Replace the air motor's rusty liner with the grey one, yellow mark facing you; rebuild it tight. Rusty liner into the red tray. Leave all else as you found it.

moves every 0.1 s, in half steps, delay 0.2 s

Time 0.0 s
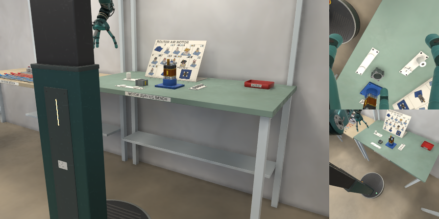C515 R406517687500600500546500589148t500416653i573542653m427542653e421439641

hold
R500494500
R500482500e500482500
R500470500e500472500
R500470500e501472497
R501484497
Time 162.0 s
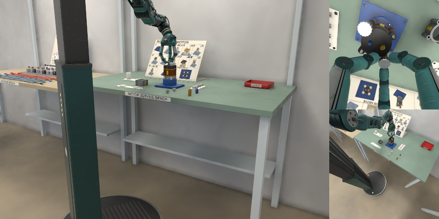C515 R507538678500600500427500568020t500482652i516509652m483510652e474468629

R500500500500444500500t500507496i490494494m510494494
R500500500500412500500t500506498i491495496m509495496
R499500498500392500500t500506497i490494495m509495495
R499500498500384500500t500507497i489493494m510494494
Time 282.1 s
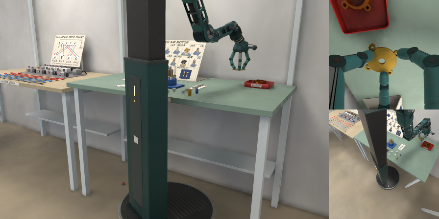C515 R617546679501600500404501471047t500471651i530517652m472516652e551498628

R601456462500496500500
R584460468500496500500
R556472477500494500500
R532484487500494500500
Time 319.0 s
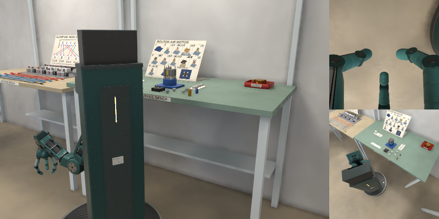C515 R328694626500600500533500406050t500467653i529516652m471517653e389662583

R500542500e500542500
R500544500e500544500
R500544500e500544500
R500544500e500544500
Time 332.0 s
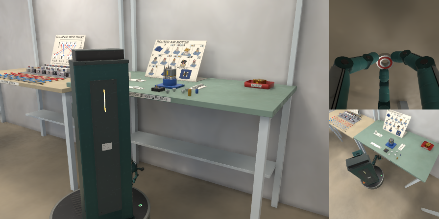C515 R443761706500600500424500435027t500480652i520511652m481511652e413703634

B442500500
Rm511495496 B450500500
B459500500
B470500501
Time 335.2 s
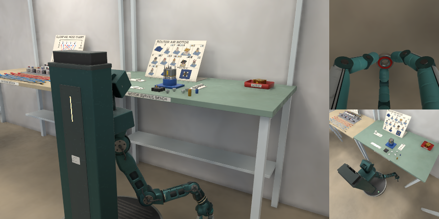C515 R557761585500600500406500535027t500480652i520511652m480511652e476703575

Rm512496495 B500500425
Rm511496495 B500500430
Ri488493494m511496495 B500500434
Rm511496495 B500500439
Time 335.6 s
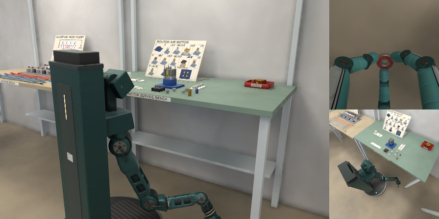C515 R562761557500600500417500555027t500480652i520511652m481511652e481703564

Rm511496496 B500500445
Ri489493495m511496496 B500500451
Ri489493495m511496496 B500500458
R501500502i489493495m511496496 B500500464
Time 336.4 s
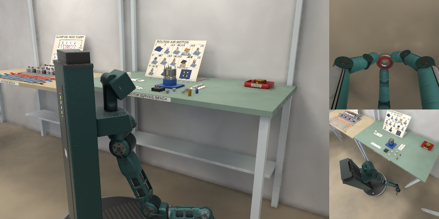C515 R560761523500600500434500575027t500480652i519511652m480511652e483703550

Ri489493495m511496496
Ri488493495m511496496
Rm511496495
Rm511496495
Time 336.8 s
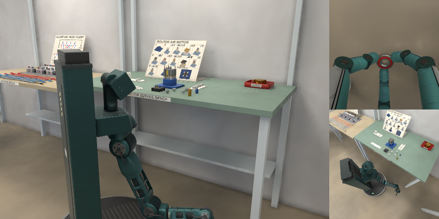C515 R559761520500600500436500577027t500480652i519511652m480511652e484703549

Rm511496496
Rm511496496
Rm511496496
Rm511496496
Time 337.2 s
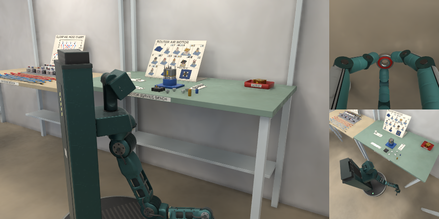C515 R559761520500600500436500576027t500480652i520511652m481511652e484703549

Rm511496496
Rm511496496
Rm511496496
R500496500m511496496
R500488500i488493494m511496496e500490500
R500480500m511496496e500480500
R500474500m511496495e500472500
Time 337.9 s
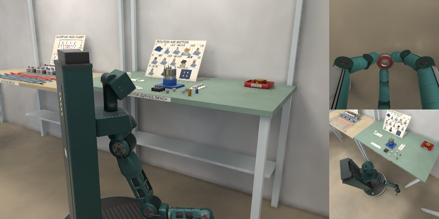C515 R559761521500600500436500576027t500480652i519511652m480511653e484703549

R500470500m511496495e500468500
R500462500i489493494m511496495e500462500
R500456500m511497496e500458500
R500450500m511497496e500456500
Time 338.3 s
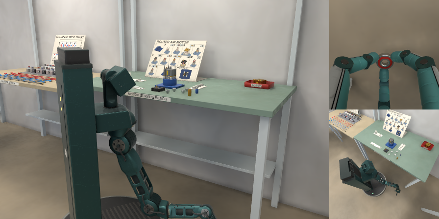C515 R559756521500600500436500576027t500480652i519511652m480511652e484698549

R500448500i489493495m511497496e500456500
R500450500i489493495m511497496e500456500
R500452500i489493495m511497496e500456500
R500456500i488493494m511497496e500456500
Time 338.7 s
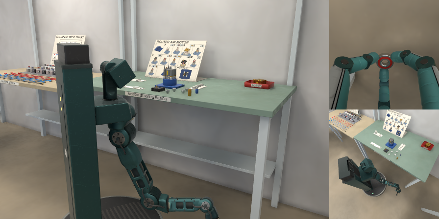C515 R559746521500600500436500576027t500480652i519511652m480511652e484689549

R500456500m511497496e500456500
R500458500m511497496e500456500
R500456500i489493495m511497496e500456500
R500458500i489493495m511497496e500456500
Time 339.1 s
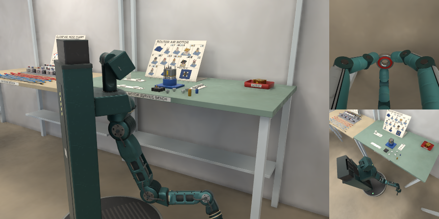C515 R559737521500600500436500576027t500480652i519511652m480511652e484680549

R500456500i489493495m511497496e500456500
R500456500i488493494m511497496e500456500
R500454500m511497496e500456500
R500456500m511497496e500456500
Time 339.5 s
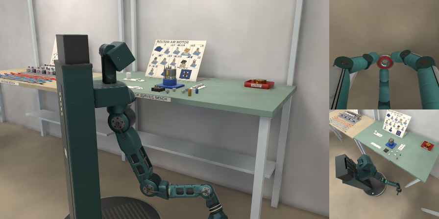C515 R559729521500600500436500576027t500480652i519511652m480511652e484671549

R500456500i489493495m511497496e500456500
R500454500i489493495m511497496e500456500
R500454500i489493495m511497496e500456500
R500456500i488493495m511497496e500456500
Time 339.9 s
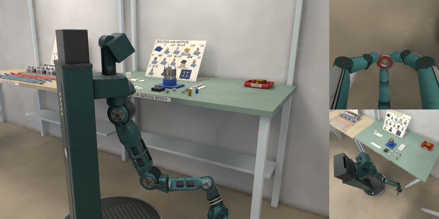C515 R559719521500600500436500576027t500480652i519511652m480511652e484662549

R500458500m511497496e500456500
R500458500i488492494m511497496e500456500
R500456500m511497496e500456500
R500456500i488493494m511497496e500456500
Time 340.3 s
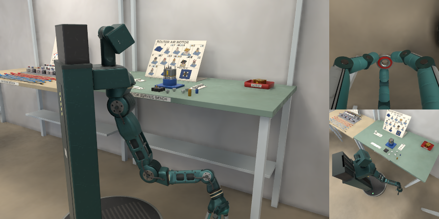C515 R559710521500600500436500576027t500480652i520511652m480511652e484653549

R500456500m511497496e500456500
R500454500i489493495m511497496e500456500
R500456500i489493495m511497496e500456500
R500454500m511497496e500456500
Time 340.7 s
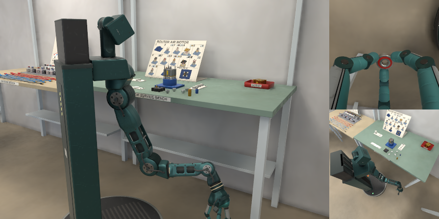C515 R559702521500600500436500576027t500480652i519511652m480511652e484644549

R500458500i488493494m511497496e500456500
R500456500m511497496e500456500
R500456500m511497496e500456500
R500454500i489493495m511497496e500456500
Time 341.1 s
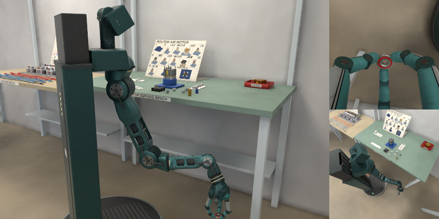C515 R559691521500600500436500576027t500480652i519511652m480511652e484635549

R500458500i489493495m511497496e500456500
R500456500m511497496e500456500
R500456500i488493494m511497496e500456500
R500454500m511497496e500456500
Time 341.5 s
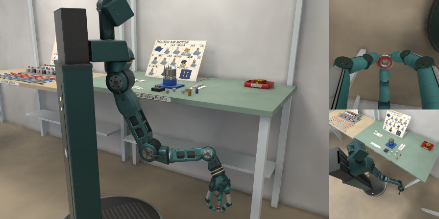C515 R559682521500600500436500576027t500480652i519511652m480511652e484626549

R500456500m511497496e500456500
R500456500i489493495m511497496e500456500
R500456500i489493495m511497496e500456500
R500458500m511497496e500456500
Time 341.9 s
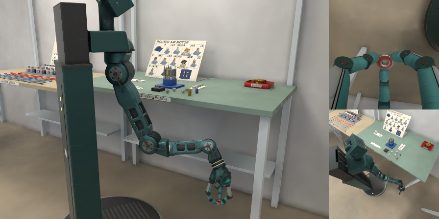C515 R559673520500600500436500576027t500480652i519511652m480511652e483617549

R500462500i488493494m511497496e500456500
R500468500m511497496e500456500
R500474500m511497496e500466500
R500482500i489493495m511497496e500478500
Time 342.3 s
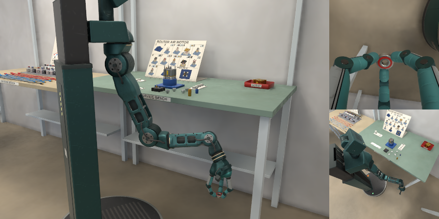C515 R559665520500600500436500576027t500480652i519511652m480511652e483608549

R500490500i489493495m511497496e500490500
Rm511497496
Ri488493494m511497496
Rm511497496
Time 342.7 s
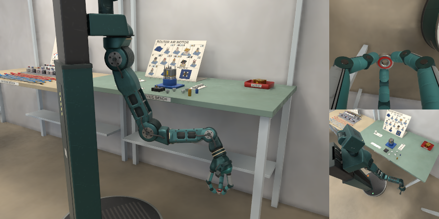C515 R559661520500600500436500576027t500480652i519511652m480511652e484603549

Rm511497496
Rm511497496
R500496500m511497496
R500492500m511497496
R500486500m511497496e500486500
R500478500m511497496e500474500
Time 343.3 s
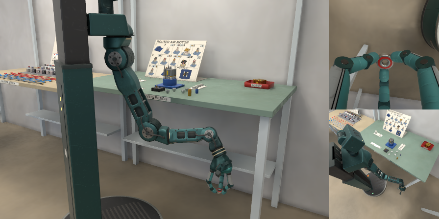C515 R559661520500600500436500576027t500480652i519511652m480511652e484603549

R500468500m511497496e500464500
R500460500m511497496e500460500
R501452502m511497496e500456500
R501446502m511497496e500456500
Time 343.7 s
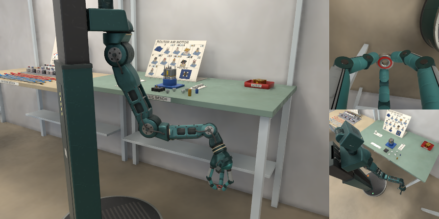C515 R559656520500600500436500576027t500480652i519511652m480511652e484598549

R500446500m511497496e500458500
R498452501m511497496e500458500
R500458500m511497496e500456500
R500454500m511497496e500456500
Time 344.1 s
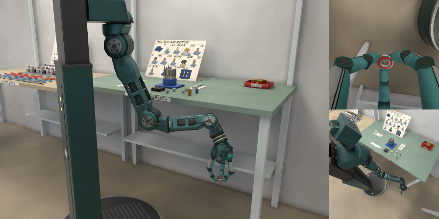C515 R559645521500600500436500576027t500480652i519511652m480511652e484589549

R500456500m511497496e500456500
R500456500m511497496e500456500
R500456500m511497496e500456500
R500454500m511498496e500456500
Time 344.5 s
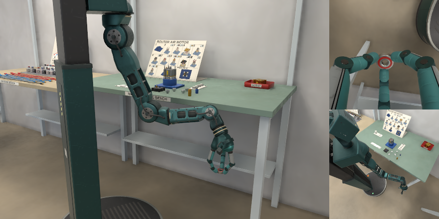C515 R559636521500600500436500576027t500480652i519511652m480511652e484581549

R500458500m511498496e500456500
R500456500m511498496e500456500
R500456500m511498496e500456500
R500456500m511498496e500456500
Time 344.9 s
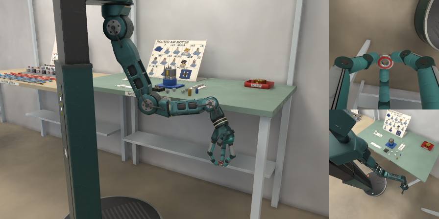C515 R559627521500600500436500576027t500480652i519511652m480511652e483571549

R500456500m511498496e500456500
R500456500m511498496e500456500
R500454500m511498496e500456500
R500456500m511498496e500456500
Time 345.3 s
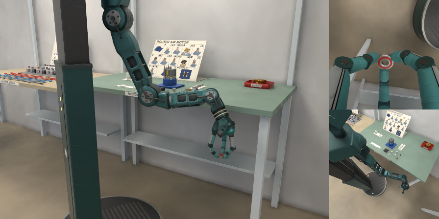C515 R559619521500600500436500576027t500480652i519511652m480511652e483562549

R500456500m511498496e500456500
R500458500m511498496e500456500
R500456500m511498496e500456500
R500456500m511498496e500456500
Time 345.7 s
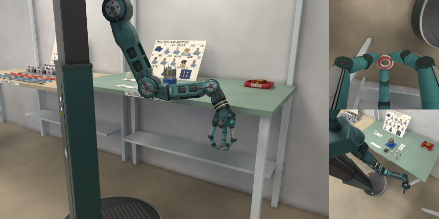C515 R559609521500600500436500576027t500480652i519511652m480511652e484553549

R500454500m511498496e500456500
R500456500m511498496e500456500
R500456500m511498496e500456500
R500456500m511498496e500456500
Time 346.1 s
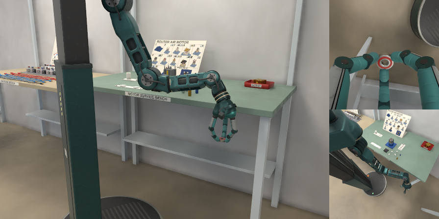C515 R559600521500600500436500576027t500480652i519511652m480511652e484544549

R500456500m511498496e500456500
R500456500m511498496e500456500
R500458500t501508496m511498496e500456500
R500464500t501508496m511498496e500456500
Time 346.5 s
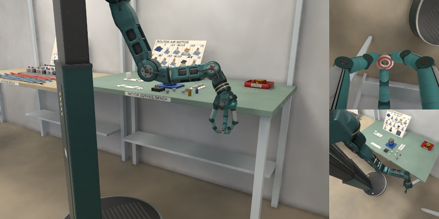C515 R559591521500600500436500576027t500480652i519511652m480511652e484535549

R500472500m511498496e500460500
R500480500i489493495m511498497e500474500
Rm511498496e500488500
Rt501508497m511498496
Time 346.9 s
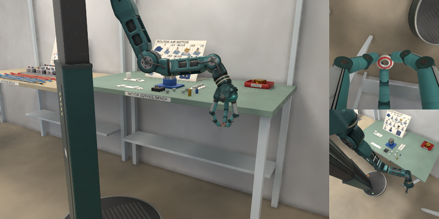C515 R559584520500600500436500576027t500480652i519511652m480511652e484527549

Rt501508497m511498496
Rt501508497i488493494m511498496
Rm511498496
Rm511498496
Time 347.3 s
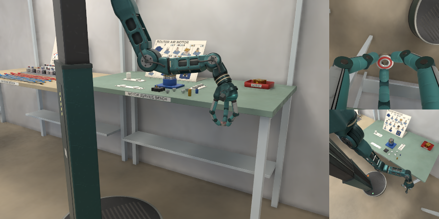C515 R559584520500600500436500576027t500480652i519511652m480511653e484525549

R500492500m511498496
R498482501i489493495m511498496
R498462501m511498496
R500442500m511498496
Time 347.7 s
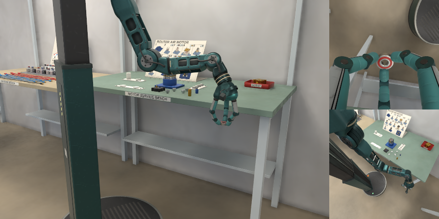C515 R559583520500600500436500576027t500480652i519511652m480511653e484525549

R501416502m511498496
R501398504m511498496
R505394521500496500500t501508497m511498496
R510402547501490502500t501508497m511498496
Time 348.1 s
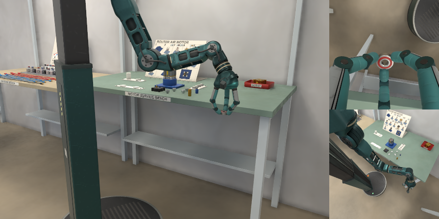C515 R559572521500600500436500576027t500480652i519511652m480511653e484525549

R515430577501484502500m511498496
R521462601501480502500m511498496
R524486614501478502500m511498496
R525496618501476502500t501508497m511498496
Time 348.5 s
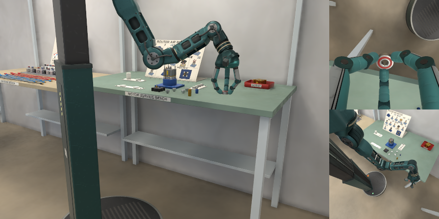C515 R561552532500600500430500571027t500480652i519511652m480511653e489523551

R524502616502476499500t501508497m511498496
R524502616502476499500t501508497m511498496
R524500616502476499500m511498496
R524500616502476499500m511498496
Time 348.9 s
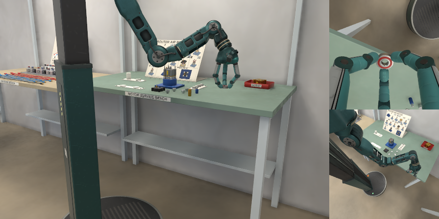C515 R566552556500600500419500558027t500480652i519511652m480511653e492522560

R524502616502476499500m511498496
R524502616500478500500m511498496
R524500616500478500500i488493495m511498496
R522500617502476499500m511498496
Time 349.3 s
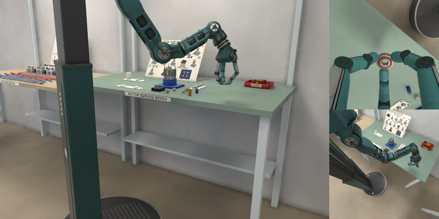C515 R571552580500600500410500544027t500480652i519511652m480511653e496518569

R522500615502476499500t501508496i488492494m511498496
R524500614502476499500t501508496i488493494m511498496
R522500604501480497500t501508497m511498496
R519500589501482497500t501508497i489493495m511498496
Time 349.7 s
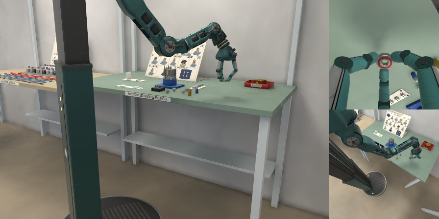C515 R575553601499600500405499530027t500480652i519511652m480511653e501512580

R513500565502486499500t501508497m511498496
R508498542502492499500t501508497m511498496
R503498522502496499500t501508497m511498496
Rt501508497i488493494m511498496
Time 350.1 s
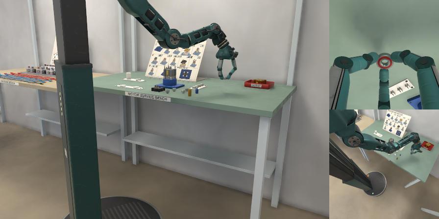C515 R579553620500600500401500517027t500480652i519511652m480511653e505504589

Rt501508497m511498496
Rt501508497m511498496
Rt501508497i489493495m511498496
Rm511498496
Rm511498496
R501500497m511498496
Rm511498496
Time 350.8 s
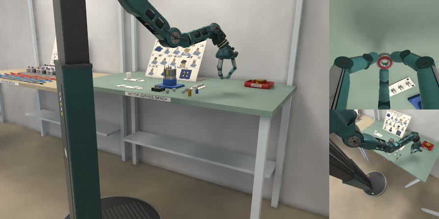C515 R579553622500600500401500516027t500480652i519511652m480511653e506503590

Rm511498496
Rm511498496
Rm511498496
Rm511498496 B501500500
Rm511498496 B507500501
Rm511498496 B517500502
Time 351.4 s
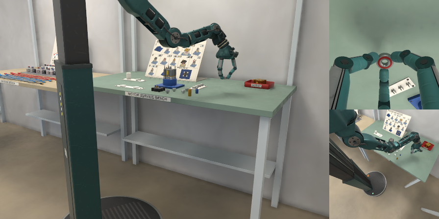C515 R580553622500600500401500516027t500480652i519511652m480511653e506503590

Rm511498496 B529500503
Rm511498496 B541500504
Rm511498496 B551500506
Ri489493495m511498496 B559500507
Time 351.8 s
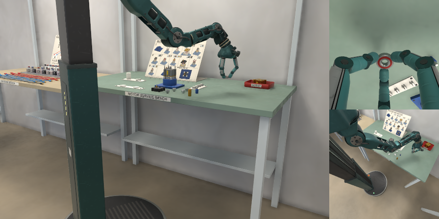C515 R584552625500600501401500515027t500480652i519511652m480511653e511503593

Ri489493495m511498496 B565501508
Rt501508496i488492494m511498496 B569501508
Rt501508496i488492494m511498496 B570501507
Rt501508497i489493495m511498496 B570500506
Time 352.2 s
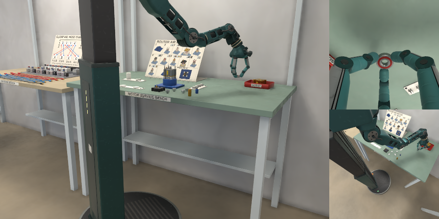C515 R601553636500600501401500514027t500480652i519511652m480511653e531503605

Rt501508497i489493495m511498496 B568500507
Rt501508497i489493494m511498496 B563501507
Rt501508497i488492494m511498496 B555501508
Rt501508497i489492494m511498496 B546500505
